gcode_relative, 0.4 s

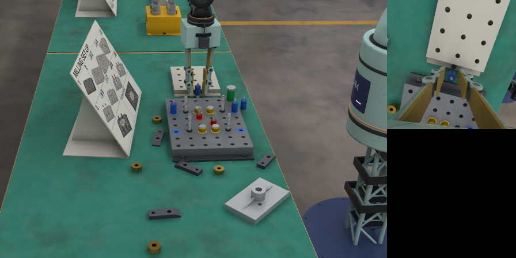R 668 -118 33, 0 0 -100, -99 -13 0, 38. Camera 902 1644 904, -11 -86 -50, -99 11 3

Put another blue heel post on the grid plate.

G91 G1 X0.1 Y0.0 Z-0.4 A0.0 B0.0 C0.0 S1.0
